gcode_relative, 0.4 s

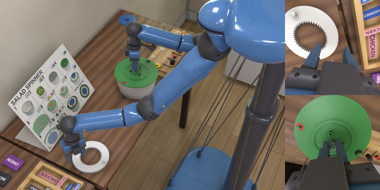R 515 -7 153, -1 0 -100, 48 -88 0, 20. L 509 522 56, 1 0 -100, 51 86 0, 56. Base. Camera -179 1187 1458, 32 -59 -74, -88 -48 0

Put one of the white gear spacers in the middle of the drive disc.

T1 G91 G1 X0.2 Y0.8 Z-2.7 A0.0 B0.0 C0.0 S0.0
